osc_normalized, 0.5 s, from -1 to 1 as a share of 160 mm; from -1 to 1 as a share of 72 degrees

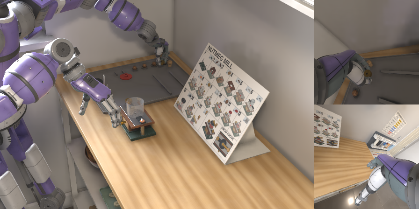R 457 -154 315, 0 0 -100, 100 0 0, 96, tips 15 -12 123, 21 106 124, 4 106 125, -13 107 122. L 327 701 53, 0 0 -100, -17 -99 0, 20, tips 15 -30 124, 23 -64 125, 6 -65 125, -11 -42 56. Base. Camera 1050 -1219 1120, -31 79 -54, 93 36 0

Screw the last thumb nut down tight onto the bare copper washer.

[0.000, 0.000, 0.000, 0.000, 0.000, 0.000, -1.00, 0.000, 0.000, 0.000, 0.000, 0.000, 0.000, 0.000, 0.000, 0.000, 0.000, 0.000, 0.000, 0.110, -0.484, 0.180, 0.002, -0.001, -0.271, 0.90, 0.000, 0.000, 0.000, 0.000, 0.000, 0.000, 0.000, 0.000, 0.000, 0.000, 0.000, 0.000, 0.000, 0.000, 0.000]
